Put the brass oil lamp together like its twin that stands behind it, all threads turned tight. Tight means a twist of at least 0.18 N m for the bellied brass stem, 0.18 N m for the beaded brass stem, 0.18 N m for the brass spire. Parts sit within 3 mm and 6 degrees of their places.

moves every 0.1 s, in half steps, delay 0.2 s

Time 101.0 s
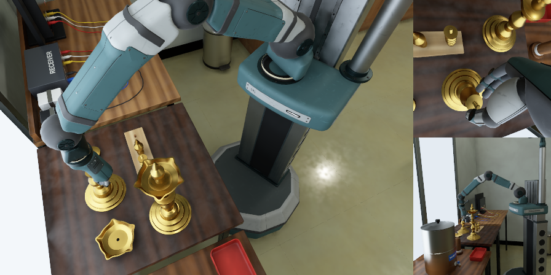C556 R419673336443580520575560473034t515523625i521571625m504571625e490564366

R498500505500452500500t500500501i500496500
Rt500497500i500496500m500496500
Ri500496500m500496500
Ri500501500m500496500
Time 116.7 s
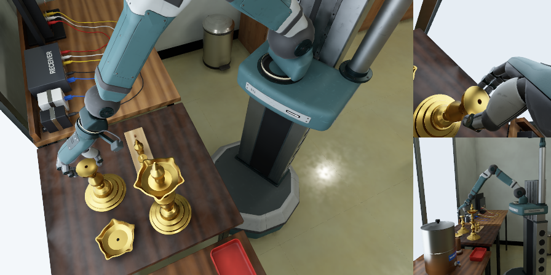C556 R417668336499600503410500455051t515513625i521579625m504579625e496550376

R500522500
R500522500
R500516500t501513498i500492499m500496499
Rt500504500i500497500m500499500
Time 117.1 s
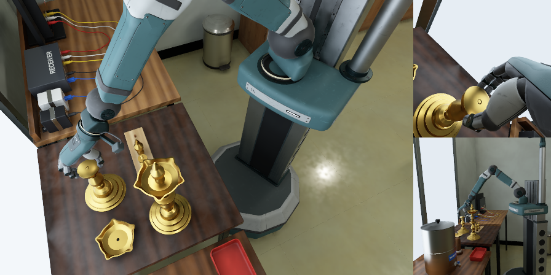C556 R417670336499600503410500455051t515513625i521579625m504579625e495552375

Rt500499500i500501500m500501500
Rt500497500i500503500m500503500
Rt500495500i500505500m500505500
Rt500493500i500508500m500507500
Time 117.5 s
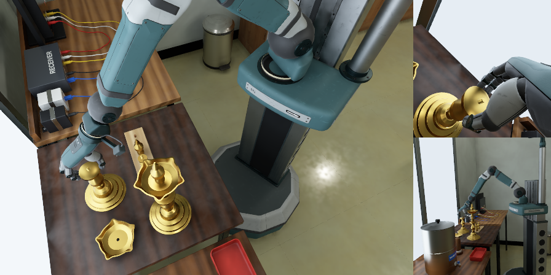C556 R417672336499600503410500455054t515511625i521580625m503580625e494553375

Rt500496500i500505500
Rm501503500
hold
hold
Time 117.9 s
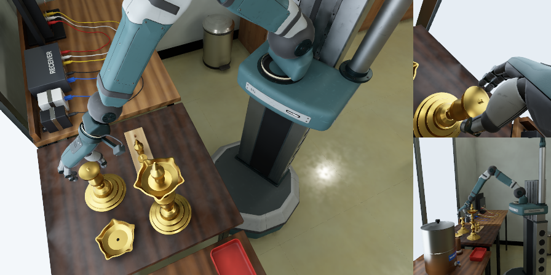C556 R417672336499600503410500455067t515506625i521587625m504587625e494553375

R503468501
R510438506t500505500i500494500m500494500
R538434523500502500500t500511500i500488500m500488500
R566456541499504498500t500511500
R583488550497506499500t500503500i500495500m500495500
